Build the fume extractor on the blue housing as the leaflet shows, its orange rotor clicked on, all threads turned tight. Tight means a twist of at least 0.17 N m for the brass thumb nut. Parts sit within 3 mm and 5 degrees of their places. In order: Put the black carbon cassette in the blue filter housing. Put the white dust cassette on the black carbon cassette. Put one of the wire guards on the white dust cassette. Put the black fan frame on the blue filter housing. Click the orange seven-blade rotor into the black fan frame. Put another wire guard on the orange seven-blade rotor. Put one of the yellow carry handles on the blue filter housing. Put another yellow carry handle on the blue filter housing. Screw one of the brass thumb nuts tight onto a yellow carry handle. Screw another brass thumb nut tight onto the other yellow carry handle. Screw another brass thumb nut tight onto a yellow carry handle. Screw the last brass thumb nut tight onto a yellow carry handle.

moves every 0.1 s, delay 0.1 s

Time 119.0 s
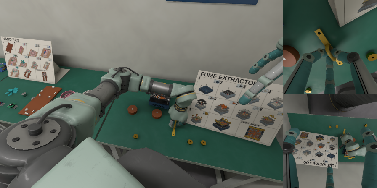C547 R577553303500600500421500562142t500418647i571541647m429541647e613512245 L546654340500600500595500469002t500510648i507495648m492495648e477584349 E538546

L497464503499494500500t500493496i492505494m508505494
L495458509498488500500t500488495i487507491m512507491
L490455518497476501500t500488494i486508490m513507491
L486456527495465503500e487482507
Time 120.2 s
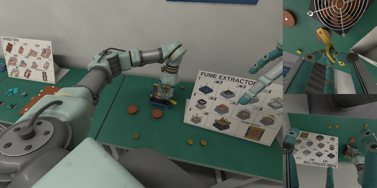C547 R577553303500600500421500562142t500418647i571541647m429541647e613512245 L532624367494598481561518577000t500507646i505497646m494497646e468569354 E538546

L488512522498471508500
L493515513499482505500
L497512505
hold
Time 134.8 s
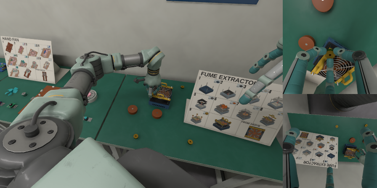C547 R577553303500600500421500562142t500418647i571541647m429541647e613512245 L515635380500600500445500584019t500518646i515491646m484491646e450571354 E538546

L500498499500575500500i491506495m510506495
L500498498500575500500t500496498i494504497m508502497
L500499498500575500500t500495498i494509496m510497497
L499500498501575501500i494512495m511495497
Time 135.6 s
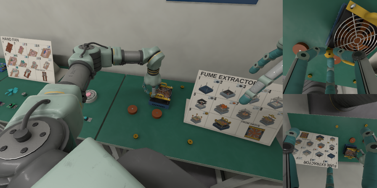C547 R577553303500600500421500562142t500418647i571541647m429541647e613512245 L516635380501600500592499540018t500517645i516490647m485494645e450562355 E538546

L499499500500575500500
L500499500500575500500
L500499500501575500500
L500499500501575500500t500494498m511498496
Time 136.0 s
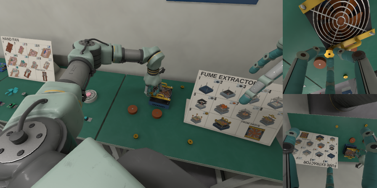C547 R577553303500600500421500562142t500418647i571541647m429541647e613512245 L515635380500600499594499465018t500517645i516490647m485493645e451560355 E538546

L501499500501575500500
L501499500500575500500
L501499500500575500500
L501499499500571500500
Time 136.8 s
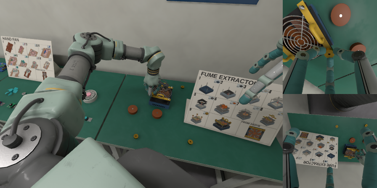C547 R577553303500600500421500562142t500418647i571541647m429541647e613512245 L515635380500600499470499405019t500517646i516491647m486492645e453554356 E538546

Li490511493m511498496
hold
hold
L502496498500490500500t500497499i494505497m505499498
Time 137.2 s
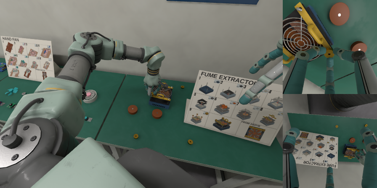C547 R577553303500600500421500562142t500418647i571541647m429541647e613512245 L515635380499600500468500405019t500517646i517491647m486492645e453554356 E538546

L502494498500478499500t500499500i499500500m500501500
L502494498500458499500t500502500i501499500m498500500
L502495498501442499500
L501497498500430500500
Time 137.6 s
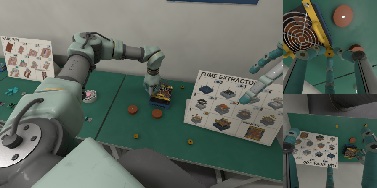C547 R577553303500600500421500562142t500418647i571541647m429541647e613512245 L516634380500600500497500400022t500519646i517491647m485491646e452554355 E538546

L500498498500426500500
L499499499500425500500
L500499499500425500500t500499500
L500499498500425500500
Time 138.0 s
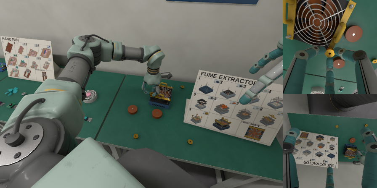C547 R577553303500600500421500562142t500418647i571541647m429541647e613512245 L515634380500600500573500432023t500519646i518490647m484491646e451558355 E538546

L500498498500426500500
L500498498500426500500e501514499
L500498499500425500500
L500499499500425500500
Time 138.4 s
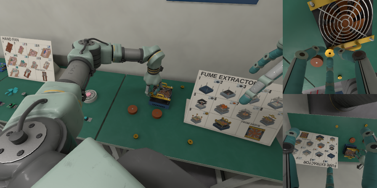C547 R577553303500600500421500562142t500418647i571541647m429541647e613512245 L515634380500600500599500512022t500518646i518490647m484491645e450562355 E538546

L500499499500425500500t500501500i500499500m499500500
L500498498500425500500
L500498498500425500500
L500498498500425501500
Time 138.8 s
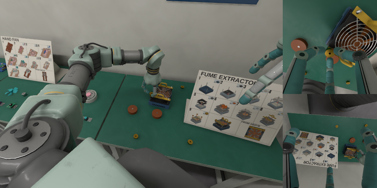C547 R577553303500600500421500562142t500418647i571541647m429541647e613512245 L515634380500600500555500584023t500519646i518490647m484491645e450566354 E538546

L500498499500426501500t500501501m499499501
L501499498500426500500
L501499498500425500500
L500499498500425500500t500501500
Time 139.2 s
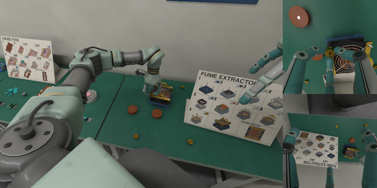C547 R577553303500600500421500562142t500418647i571541647m429541647e613512245 L515634380500600500472500596025t500520647i518490647m483490646e450570354 E538546

L500498499500425500500
L500498499500426500500
L500498499500426500500
L500499498500425500500e507519496
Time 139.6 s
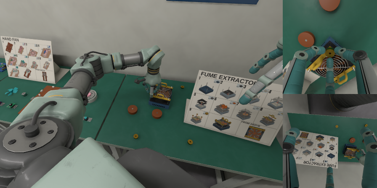C547 R577553303500600500421500562142t500418647i571541647m429541647e613512245 L516634380500600500408500540025t500521647i518490647m483490646e450574353 E538546

L500498498500425500500
L500499498500425500500
L500498498500429500500
L500499499500450500500
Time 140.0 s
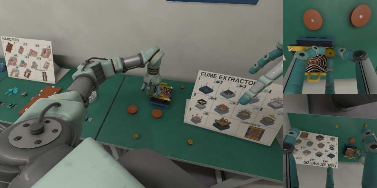C547 R577553303500600500421500562142t500418647i571541647m429541647e613512245 L516634380500600500410500456025t500521647i518490647m483490646e451581351 E538546

L500498499500473500500
hold
hold
L500499498
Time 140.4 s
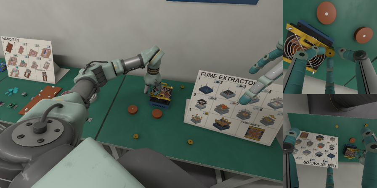C547 R577553303500600500421500562142t500418647i571541647m429541647e613512245 L516634380500600500430500428025t500521647i518490647m483490646e451582351 E538546

hold
L500500498500505501500t500495500i496502500m504502500
L500501499500514501500
L500501499500531500500t500495500i496502500m504502500
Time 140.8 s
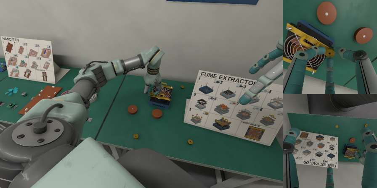C547 R577553303500600500421500562142t500418647i571541647m429541647e613512245 L515634380500600500428500430022t500519647i516491647m484491647e452582351 E538546

L500500499501550500500t500499499i499501499m502501499
L500500499501565500500t500495497i495503497m506502497
L500500499500573500500t500493496i492505495m510504495
L500500499500576500500t500492497i492506496
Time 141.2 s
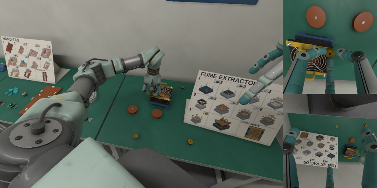C547 R577553303500600500421500562142t500418647i571541647m429541647e613512245 L516635380500600500402500481019t500518646i515491646m484492646e451578352 E538546

L500500499500576500500
L500500498500576500500t500495498i495503498m507502497
L500500498500576500500
L500500498500576500500
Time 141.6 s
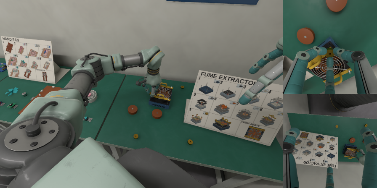C547 R577553303500600500421500562142t500418647i571541647m429541647e613512245 L516635380500600500423500564018t500517646i515492646m485492646e450572353 E538546

L500500498500576500500
L500500498500577500500
L500499498500577500500
L500500498500577500500
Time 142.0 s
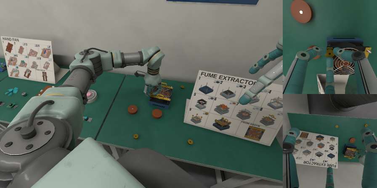C547 R577553303500600500421500562142t500418647i571541647m429541647e613512245 L516635380500600500500500600018t500517646i515491646m485492646e450567354 E538546

L500500498500576500500
L500499498500576500500
L500499498500576500500
L500500498500576500500
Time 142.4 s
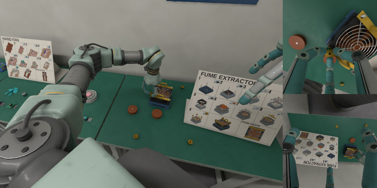C547 R577553303500600500421500562142t500418647i571541647m429541647e613512245 L516635380500600500578500563018t500517646i515492646m485492646e450563355 E538546

L500500498501576500500
L500499498500576500500
L500499498500576500500
L500499499500576500500
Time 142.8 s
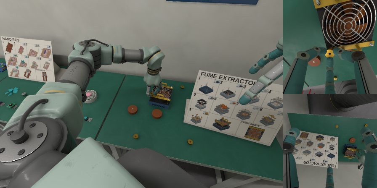C547 R577553303500600500421500562142t500418647i571541647m429541647e613512245 L516635380500600500598500480018t500517646i515491646m485492646e451559355 E538546

L500500499500577500500
L500499499500577500500
L499499499500576500500
L499499499500576500500
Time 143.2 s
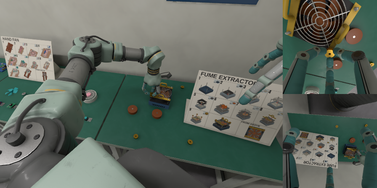C547 R577553303500600500421500562142t500418647i571541647m429541647e613512245 L516635380500600500546500411018t500517646i515491646m485492646e452556356 E538546

L500499499500576500500
L500499499500563500500
L500499499500540500500
hold
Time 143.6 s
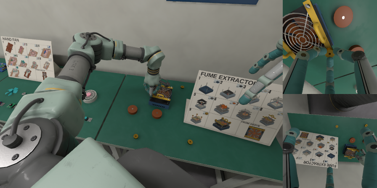C547 R577553303500600500421500562142t500418647i571541647m429541647e613512245 L515635380500600500467499405018t500517646i515491646m485492646e453553356 E538546

hold
hold
hold
L500498499501490500500t500497499i496503498m504502498
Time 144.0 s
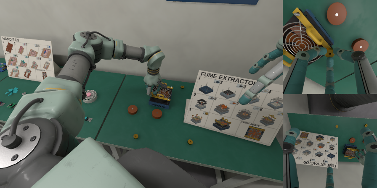C547 R577553303500600500421500562142t500418647i571541647m429541647e613512245 L515635380500600499458499409018t500517646i515491646m485492646e453553356 E538546

L500497499501478500500t500499499i499501499m502501499
L500497499500458500500t500501500i501499500m499500500
L500497498500442500500t500502500i501498500m498499500
L500498498500430500500
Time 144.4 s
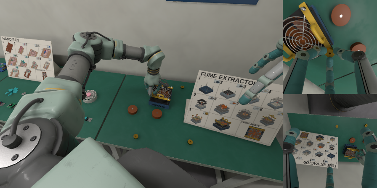C547 R577553303500600500421500562142t500418647i571541647m429541647e613512245 L516634380500600500479500402019t500518646i516492646m485491646e452554356 E538546

L500498498500426500500
L500498498500424500500
L500498499500424500500i501499500m499500500
L500499498500424500500t500501500
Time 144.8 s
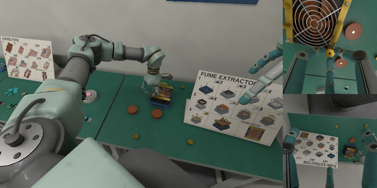C547 R577553303500600500421500562142t500418647i571541647m429541647e613512245 L516634380500600500567500426022t500519646i516490646m484490646e451557355 E538546

L500498499501424500500
L500499498501424500500
L500498498501424500500m499499501
L500499498500424500500e500516498
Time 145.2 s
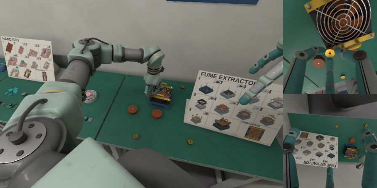C547 R577553303500600500421500562142t500418647i571541647m429541647e613512245 L516634380500600500600500505024t500520646i517490646m483490646e451561355 E538546

L500498498500424500500
L500499498500423500500
L500498499500423500500
L500498499500424500500
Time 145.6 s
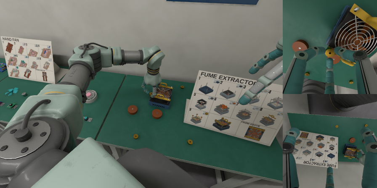C547 R577553303500600500421500562142t500418647i571541647m429541647e613512245 L515634380500600500559500581025t500520646i517490646m482490647e450566354 E538546

L500498499500424500500
L500499498500424500500
L500499498500424500500
L500498498500424500500
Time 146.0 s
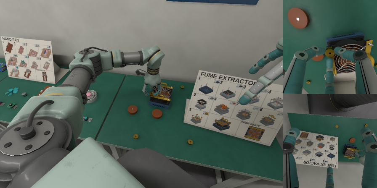C547 R577553303500600500421500562142t500418647i571541647m429541647e613512245 L515634380500600500475500597025t500520646i517490646m483489647e450570354 E538546

L501499498500424500500
L501498499500424500500
L500498499500424500500
L499498499500424500500
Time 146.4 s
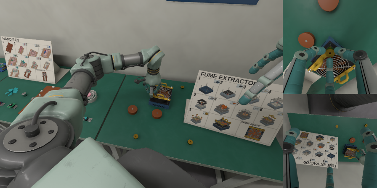C547 R577553303500600500421500562142t500418647i571541647m429541647e613512245 L516634380500600500409500542025t500520646i517490646m482490647e450575353 E538546

L499499498500424500500
L500499498500424500500
L501499498500428500500
L500498498500448500500
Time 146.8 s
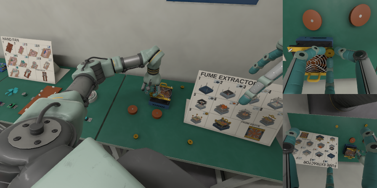C547 R577553303500600500421500562142t500418647i571541647m429541647e613512245 L515634380500600500410500457025t500520646i517490646m482490647e451580351 E538546

L500498499
Li501500501
hold
hold
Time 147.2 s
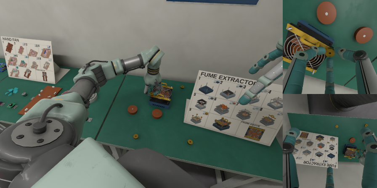C547 R577553303500600500421500562142t500418647i571541647m429541647e613512245 L515634380500600500430500428025t500520646i518490646m482490647e451582351 E538546

hold
L500500498500510500500t500496501i495503500m505503500
L500501498500522500500
L500501498500541501500t500496500i495503500
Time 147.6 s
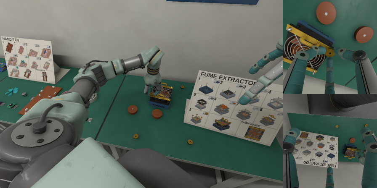C547 R577553303500600500421500562142t500418647i571541647m429541647e613512245 L516635380500600500424500436020t500518647i515491647m484491647e451581351 E538546

L500500499500558501500i498502499m503502499
L500500499500570500500t500495497i494505496m508503496
L499500499500575500500t500494497i493505495m509503495
L499500499500576500500i494505496
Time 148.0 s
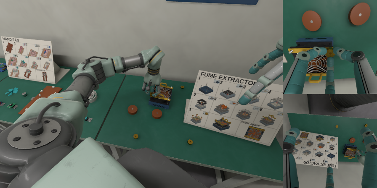C547 R577553303500600500421500562142t500418647i571541647m429541647e613512245 L516635380500600500400500503018t500517647i514491646m485492647e450576353 E538546

L499500499500576500500m507503497
L500500499500576500500t500495498
L500499499500576500500
L500500499501576500500
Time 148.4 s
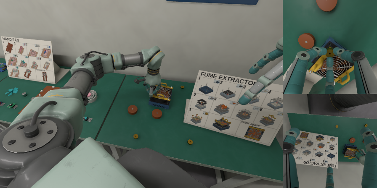C547 R577553303500600500421500562142t500418647i571541647m429541647e613512245 L516635380500600500439500579018t500517646i514491646m485492646e450571354 E538546

L500500499501576500500
L500499499500576500500
L500500499500576500500
L500500499500576500500
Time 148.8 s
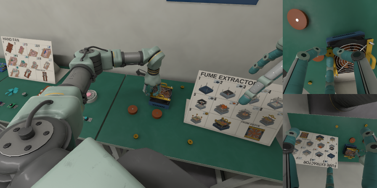C547 R577553303500600500421500562142t500418647i571541647m429541647e613512245 L516635380500600500522500598018t500517646i514491646m486492646e450566355 E538546

L500500499500577500500
L500499499500577500500
L500500499500577500500
L500499499500576500500
